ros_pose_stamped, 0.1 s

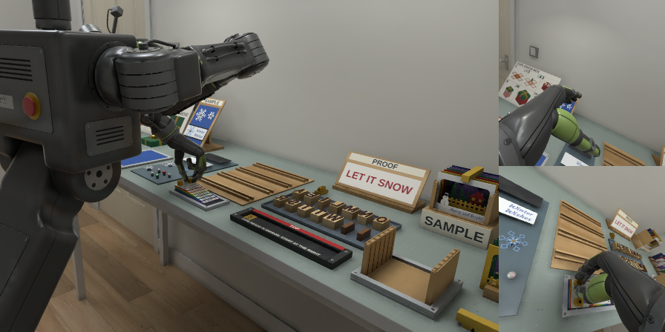R 372 -40 863, 0 -1 -100, 77 -64 0, 8, tips 15 36 124, 23 60 125, 7 58 126, -10 40 63, -21 39 57. L 495 152 1175, 51 -69 -51, -86 -43 -26, 96, tips 15 12 123, 21 -106 124, 4 -106 125, -13 -107 122, -28 -104 102. Base. Camera -461 -714 1229, 83 48 -30, 51 -86 4
right_pose: {position: {x: 0.3717, y: -0.0403, z: 0.8629}, orientation: {x: 0.907, y: 0.422, z: -0.003, w: 0.002}}
right_gripper: {position: 0.0083}
right_thumb: {thumb_x: 0.0150, thumb_y: 0.0357, thumb_z: 0.1242}
right_index: {index_x: 0.0234, index_y: 0.0598, index_z: 0.1253}
right_middle: {middle_x: 0.0066, middle_y: 0.0581, middle_z: 0.1256}
right_ring: {ring_x: -0.0096, ring_y: 0.0404, ring_z: 0.0629}
right_little: {little_x: -0.0210, little_y: 0.0393, little_z: 0.0566}
left_pose: {position: {x: 0.4947, y: 0.1518, z: 1.1748}, orientation: {x: 0.704, y: -0.510, z: 0.470, w: 0.153}}
left_gripper: {position: 0.0960}
left_thumb: {thumb_x: 0.0150, thumb_y: 0.0120, thumb_z: 0.1231}
left_index: {index_x: 0.0211, index_y: -0.1057, index_z: 0.1242}
left_middle: {middle_x: 0.0040, middle_y: -0.1062, middle_z: 0.1253}
left_ring: {ring_x: -0.0126, ring_y: -0.1069, ring_z: 0.1215}
left_little: {little_x: -0.0281, little_y: -0.1044, little_z: 0.1022}
base: {forward: 0.0000, left: 0.0000, turn_left: 0.000}

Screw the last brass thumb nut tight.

right_pose: {position: {x: 0.3719, y: -0.0393, z: 0.8630}, orientation: {x: 0.966, y: 0.258, z: -0.001, w: 0.005}}
right_gripper: {position: 0.0000}
right_thumb: {thumb_x: 0.0159, thumb_y: 0.0446, thumb_z: 0.1215}
right_index: {index_x: 0.0227, index_y: 0.0562, index_z: 0.1243}
right_middle: {middle_x: 0.0065, middle_y: 0.0534, middle_z: 0.1236}
right_ring: {ring_x: -0.0097, ring_y: 0.0404, ring_z: 0.0605}
right_little: {little_x: -0.0201, little_y: 0.0403, little_z: 0.0552}
left_pose: {position: {x: 0.4948, y: 0.1520, z: 1.1747}, orientation: {x: 0.705, y: -0.510, z: 0.469, w: 0.153}}
